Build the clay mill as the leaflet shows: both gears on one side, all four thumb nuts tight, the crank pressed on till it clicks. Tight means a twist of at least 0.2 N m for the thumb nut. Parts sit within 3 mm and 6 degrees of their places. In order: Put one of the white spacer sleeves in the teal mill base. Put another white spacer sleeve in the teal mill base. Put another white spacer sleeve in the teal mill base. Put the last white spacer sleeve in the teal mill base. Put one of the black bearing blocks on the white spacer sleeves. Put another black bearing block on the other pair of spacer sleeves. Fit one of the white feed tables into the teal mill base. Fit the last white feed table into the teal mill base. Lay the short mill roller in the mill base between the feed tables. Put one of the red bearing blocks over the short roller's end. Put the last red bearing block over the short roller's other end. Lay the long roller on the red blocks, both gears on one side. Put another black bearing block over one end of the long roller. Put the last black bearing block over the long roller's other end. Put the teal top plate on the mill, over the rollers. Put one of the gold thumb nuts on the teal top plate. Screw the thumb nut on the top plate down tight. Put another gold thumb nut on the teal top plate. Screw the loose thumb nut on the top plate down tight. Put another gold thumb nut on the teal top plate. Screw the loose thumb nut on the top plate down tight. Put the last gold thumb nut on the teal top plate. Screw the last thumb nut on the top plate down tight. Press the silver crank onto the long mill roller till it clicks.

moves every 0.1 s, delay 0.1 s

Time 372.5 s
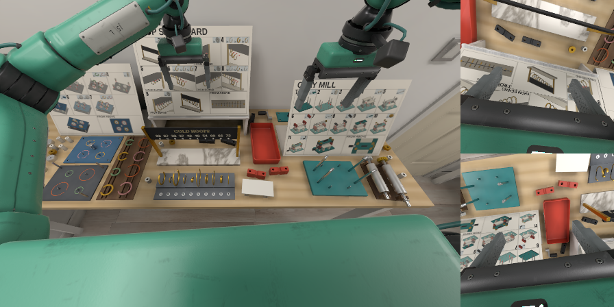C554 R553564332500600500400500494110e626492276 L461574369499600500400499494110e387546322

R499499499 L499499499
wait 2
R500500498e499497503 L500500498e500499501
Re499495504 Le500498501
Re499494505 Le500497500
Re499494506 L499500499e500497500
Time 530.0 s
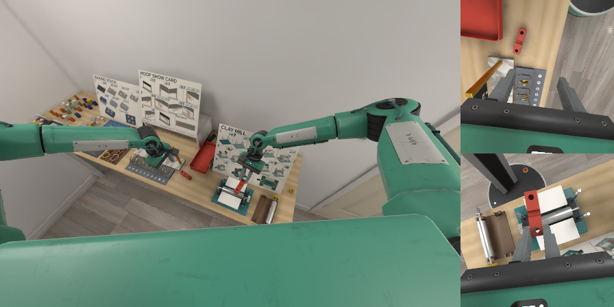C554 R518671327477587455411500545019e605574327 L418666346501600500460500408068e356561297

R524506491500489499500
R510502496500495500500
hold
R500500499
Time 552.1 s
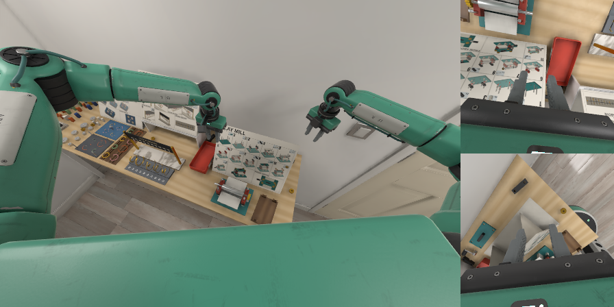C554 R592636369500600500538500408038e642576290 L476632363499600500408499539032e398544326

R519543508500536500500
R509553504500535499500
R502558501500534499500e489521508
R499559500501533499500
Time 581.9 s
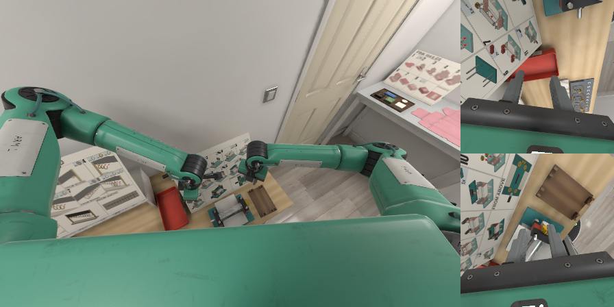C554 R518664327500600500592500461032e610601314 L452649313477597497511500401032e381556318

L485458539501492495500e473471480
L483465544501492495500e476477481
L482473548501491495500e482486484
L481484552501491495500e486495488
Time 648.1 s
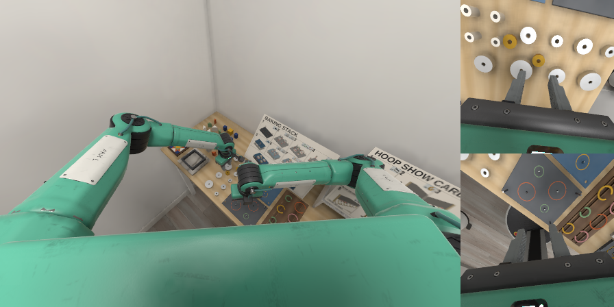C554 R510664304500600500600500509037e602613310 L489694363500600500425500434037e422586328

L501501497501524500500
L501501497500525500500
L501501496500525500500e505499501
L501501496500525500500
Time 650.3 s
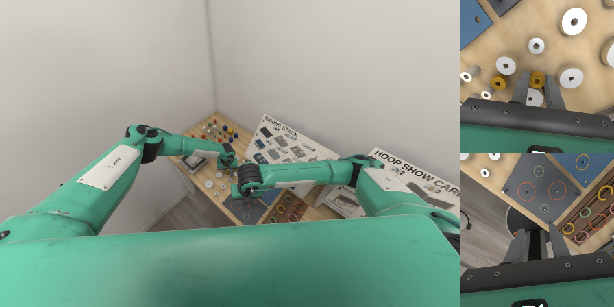C554 R510664305500600500600500508037e602613310 L490703362500600500400500492025e426591326

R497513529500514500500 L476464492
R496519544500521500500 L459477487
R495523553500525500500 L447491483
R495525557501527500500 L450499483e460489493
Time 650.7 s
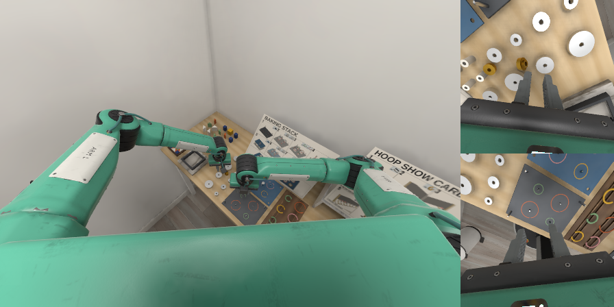C554 R509672322500600499598500480037e600615310 L475694357500600501400500492000e408581327

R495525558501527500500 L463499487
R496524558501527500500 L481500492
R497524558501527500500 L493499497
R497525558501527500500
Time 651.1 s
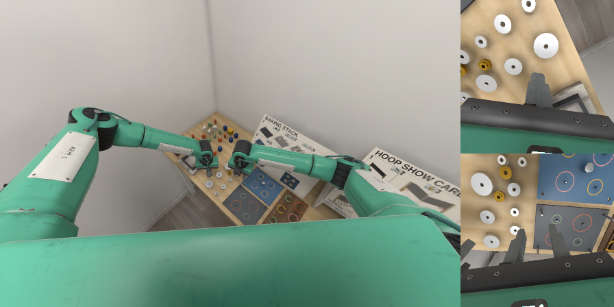C554 R508683347501600499583499444037e593618312 L465694354500600500400500492000e401578325

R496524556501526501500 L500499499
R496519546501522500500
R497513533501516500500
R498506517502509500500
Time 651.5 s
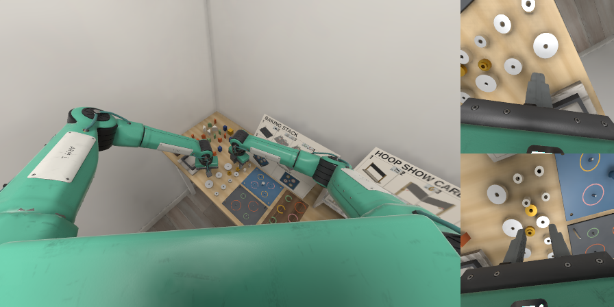C554 R506692367500600499560499420037e582620314 L465694353500600500400500492000e401578325

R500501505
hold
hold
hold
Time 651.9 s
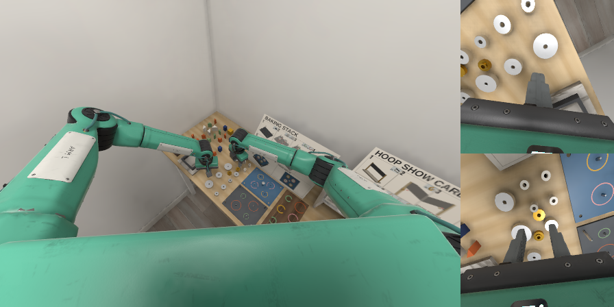C554 R506693368500600500559500419037e580620315 L465693354500600500400500492000e401578325

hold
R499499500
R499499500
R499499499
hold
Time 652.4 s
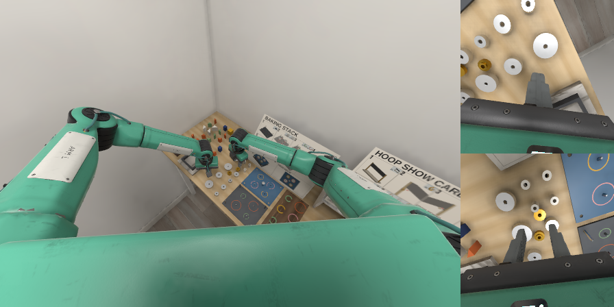C554 R506693368500600500559500419037e580620315 L465693354500600500400500492000e401578325

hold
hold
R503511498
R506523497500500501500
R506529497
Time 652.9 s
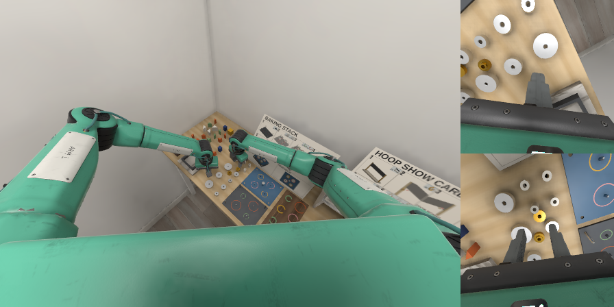C554 R507699368500600500559500419037e580622313 L465693354500600500400500492000e401578325

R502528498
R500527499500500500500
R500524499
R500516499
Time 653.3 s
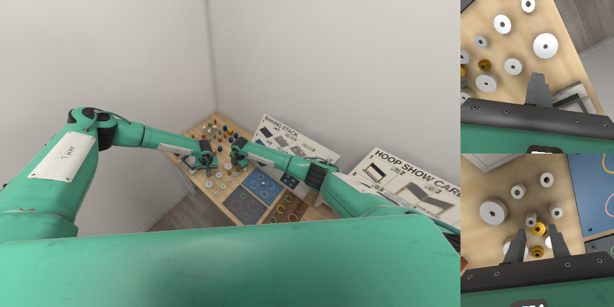C554 R508710368500600499559500419037e576625311 L465693354500600500400500492000e401578325

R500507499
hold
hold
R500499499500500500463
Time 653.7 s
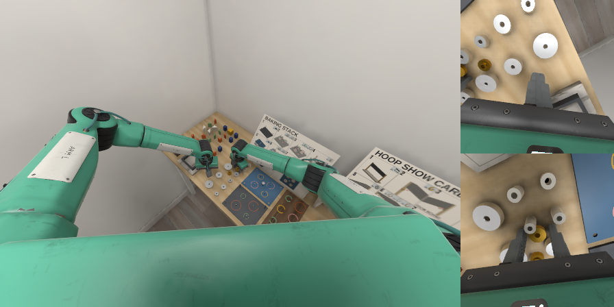C554 R508712368500600500559500419037e575626311 L465693354500600500400500492000e401578325

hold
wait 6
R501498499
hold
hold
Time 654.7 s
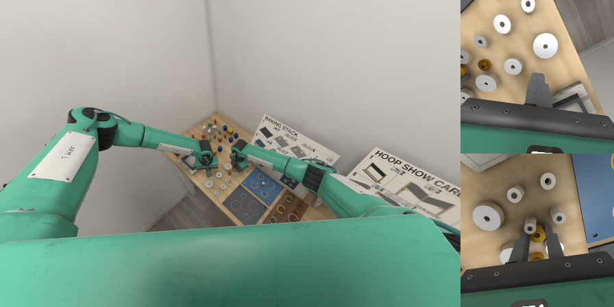C554 R508711368500600500559500419026e575626311 L465693354500600500400500492000e401578325

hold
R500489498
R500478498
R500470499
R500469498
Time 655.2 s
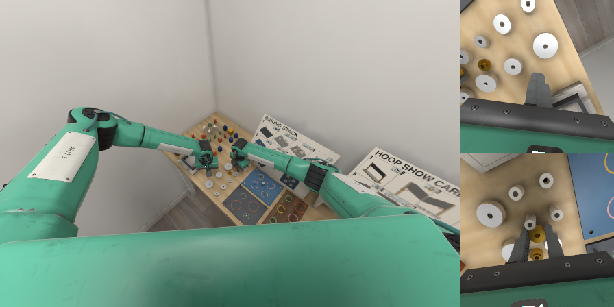C554 R508706368500600500559500419026e579624312 L465693354500600500400500492000e401578325

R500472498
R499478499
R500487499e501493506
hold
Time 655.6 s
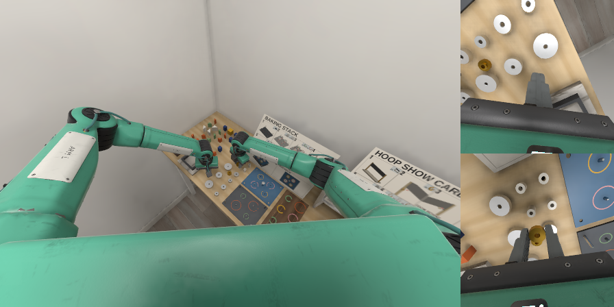C554 R507695368499600500559500419026e582621314 L465693354500600500400500492000e401578325

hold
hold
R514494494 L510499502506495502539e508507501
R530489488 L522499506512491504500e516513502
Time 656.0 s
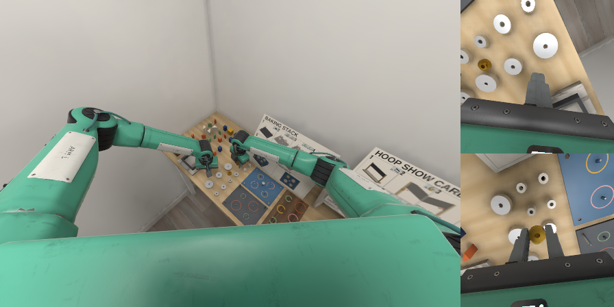C554 R510694367500600500559500419026e584620313 L467694354499600503401499490013e402579325

R546484482 L534498508518486506500e530514505
R555482479500500500500 L541497510523483507500
R558481479 L543495512525482507500
R555482479 L541496511524483507500
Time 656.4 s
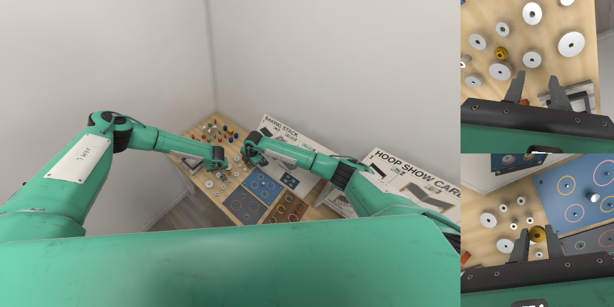C554 R530687359500600501559501419026e605616306 L482693359485594531406496467039e417585328

R545484483 L532496509520486506500
R532488487 L521497506515490504500
R516493493 L509497503508495502500
L502499500
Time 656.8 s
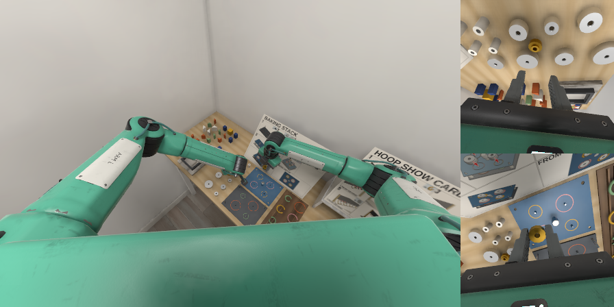C554 R544683354500600500559501419026e618611299 L491692362474584547412499453039e432590327

L499499499501500500500
R498499499
L500499499
L500501499500500500503
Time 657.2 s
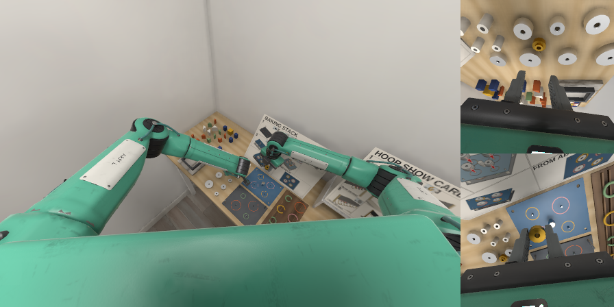C554 R545683354500600500559500419026e619611299 L492692362474584548412500452039e433590327

L501510500
L501521501500500499500
L500526501500500499495
L499526500
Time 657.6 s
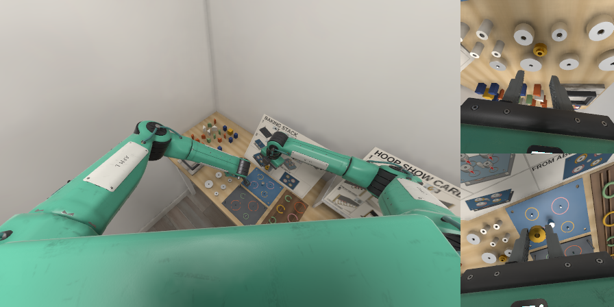C554 R545683354500600500559500419026e618611299 L493698363474584548412500452042e435595325

L499524499
L499522498
L500514499
L499506500
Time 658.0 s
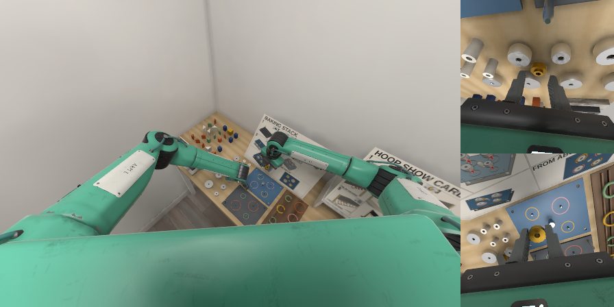C554 R545683354500600500559500419026e618611299 L492708363474584547412500452037e439601322

hold
hold
L499499499500500500463
hold
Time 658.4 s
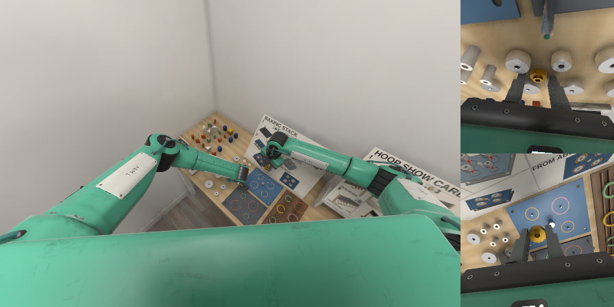C554 R545683354500600500559500419026e618611299 L492709363474584548412500452037e439602322

hold
hold
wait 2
L499489498
L499478498
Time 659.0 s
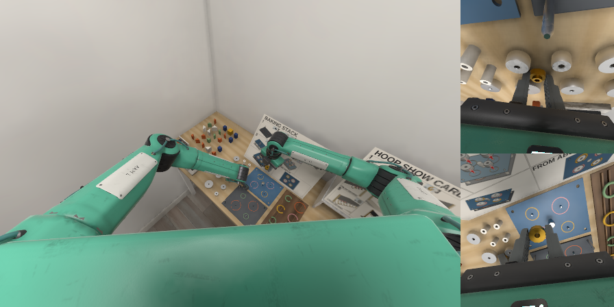C554 R545683354500600500559500419026e618611299 L493708363474584547412500452024e438601323

L498471499501500500500
L498469499
L499472499
L499478499
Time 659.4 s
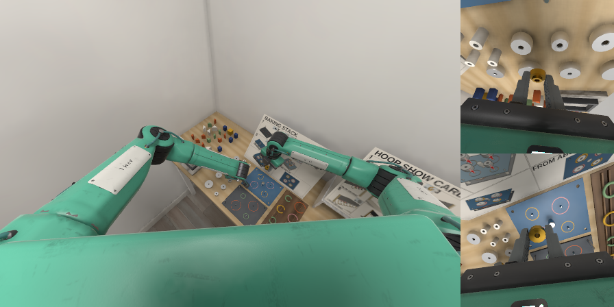C554 R545683354500600500559500419026e618611299 L492697363474584548412501452024e434593326

L499487499
hold
hold
hold
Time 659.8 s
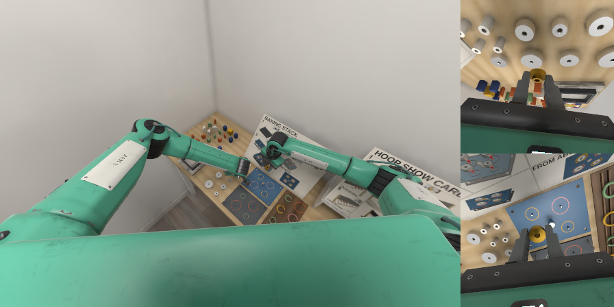C554 R545683354500600500559500419026e618611299 L492693363474584548412500452024e433591327

R500495487 L489497486498499498500
R501492473 L479496472496497496500
R502488460 L469494460494495495500
R502485452 L463493452492494494500
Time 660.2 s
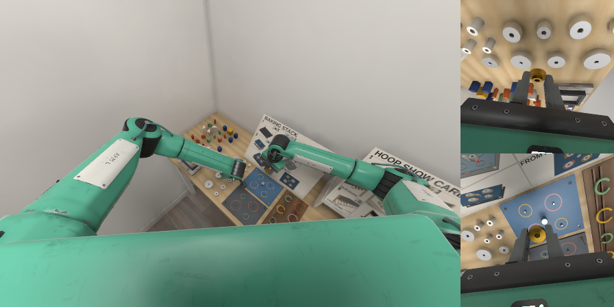C554 R546679342500600501559501419026e623610294 L483691351477588541415502448024e423589327

R503484448 L461492449491493493500
R503485449 L461492449490493493500
R503486450e517491484 L461493449490494493500
R502486452 L461493448491494494500
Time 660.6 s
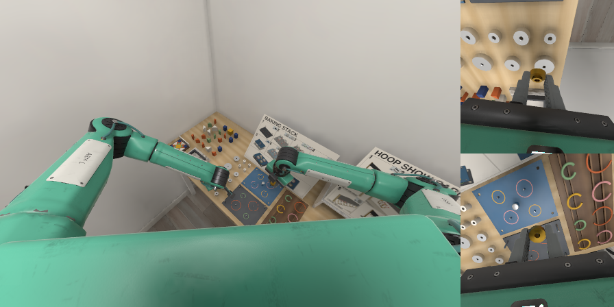C554 R547673324500600501559501419026e632606286 L469688332483594529419503441024e401586323

R502488461 L461492448491493494500
R501491472 L461492448491493493500
R500496484 L461493448491493493500
L461493448491494493500
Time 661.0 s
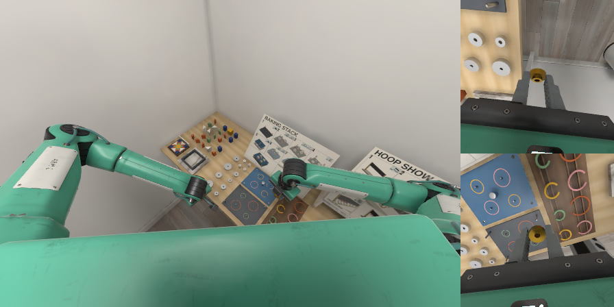C554 R548670312500600500559501419026e636604282 L453685311490598516426503433024e380585313

L462492449491494493500e446499456
L464492452491494494500e444503446
L470493459493495495500e454504448
L478495470495496496500e469497463
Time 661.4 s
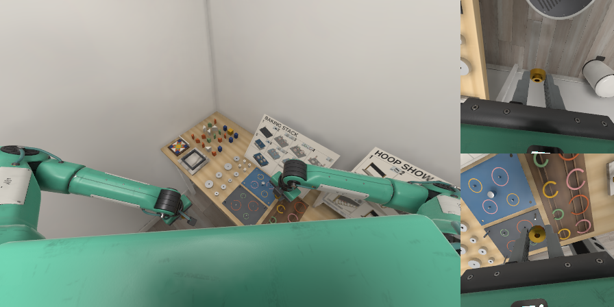C554 R548670312500600500559500419026e636605282 L439682291499600503432501427024e358585293

L489497484497498498500e486497482
L497499495
hold
hold
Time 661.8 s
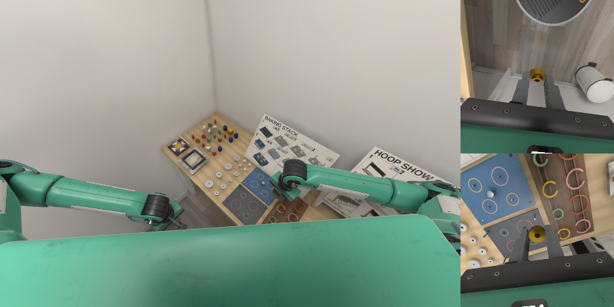C554 R548670312500600500559500419026e636605281 L436681287500600500433501425024e353584288

hold
hold
L500499498
R499499498
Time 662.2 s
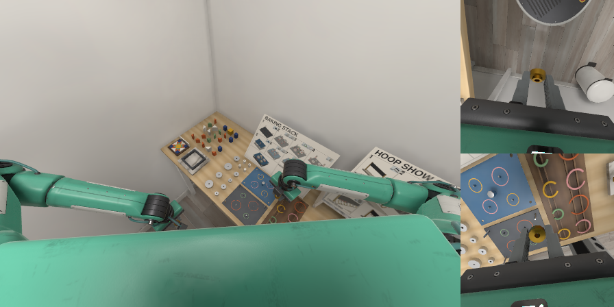C554 R548670312500600500559500419026e636605282 L436681287500600500433501425024e354584288

hold
L500500499
hold
hold
B500499499
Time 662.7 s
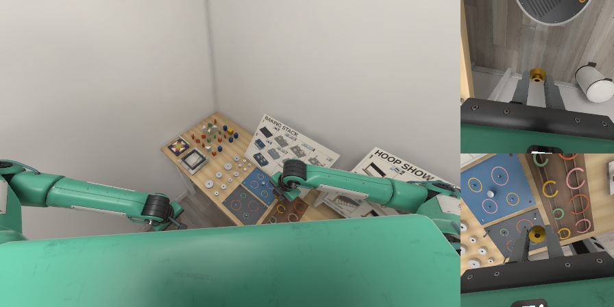C554 R548670312500600500559500419026e636605282 L436681287500600500433501425024e354584288

B498495497
B495490494
B493484491
B491479487
